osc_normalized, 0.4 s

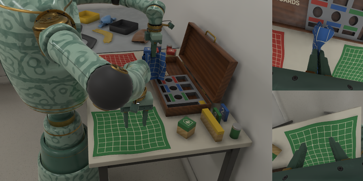R 279 -298 933, -1 0 -100, -100 9 1, 55. L 468 94 1003, 0 0 -100, -8 -100 0, 4. Base. Camera 103 -958 1537, 21 80 -56, 97 -25 1

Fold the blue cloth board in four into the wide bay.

[0.000, 0.000, 0.000, 0.000, 0.000, 0.000, 0.00, 0.359, -0.062, -0.011, -0.001, -0.003, 0.024, 0.89, 0.000, 0.000, 0.000]
